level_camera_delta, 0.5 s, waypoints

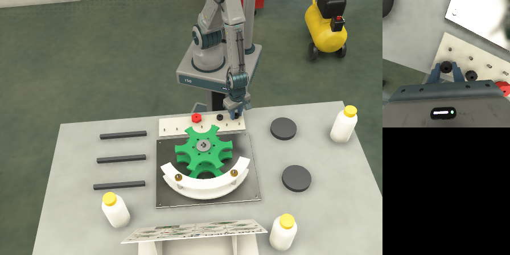R 117 1247 1026, 0 100 0, -85 0 -52, 28. Base. Camera 1259, -5 79 61, 100 7 0

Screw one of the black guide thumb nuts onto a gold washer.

R498443485500496500472 B500500500
